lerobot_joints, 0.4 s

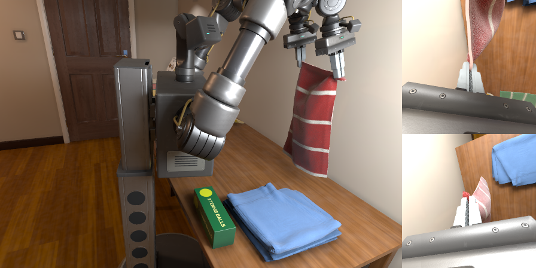R joints 158 -2 -129 77 -74 52 52, 527 -109 1251, 34 -14 -93, -92 -24 -30, 3. L joints 156 4 -126 79 -71 53 -120, 526 112 1251, 30 0 -95, -94 14 -30, 3. Torso joints 622. Base. Camera -26 -786 1353, 16 90 -41, 99 -15 6
{"right_j1.pos": 157.7, "right_j2.pos": -2.3, "right_j3.pos": -129.3, "right_j4.pos": 77.1, "right_j5.pos": -74.3, "right_j6.pos": 52.4, "right_j7.pos": 52.1, "right_grip.pos": 3, "left_j1.pos": 156.4, "left_j2.pos": 4.0, "left_j3.pos": -126.1, "left_j4.pos": 78.8, "left_j5.pos": -71.0, "left_j6.pos": 53.3, "left_j7.pos": -120.2, "left_grip.pos": 3, "t1.pos": 622.3, "forward.pos": 0.0, "left.pos": 0.0, "turn_left.pos": 0.0}

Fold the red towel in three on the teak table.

{"right_j1.pos": 157.7, "right_j2.pos": -2.3, "right_j3.pos": -129.3, "right_j4.pos": 77.1, "right_j5.pos": -74.4, "right_j6.pos": 52.4, "right_j7.pos": 52.2, "right_grip.pos": 0, "left_j1.pos": 156.4, "left_j2.pos": 4.0, "left_j3.pos": -126.1, "left_j4.pos": 78.9, "left_j5.pos": -71.0, "left_j6.pos": 53.3, "left_j7.pos": -120.4, "left_grip.pos": 1, "t1.pos": 622.3, "forward.pos": 0.0, "left.pos": 0.0, "turn_left.pos": 0.0}
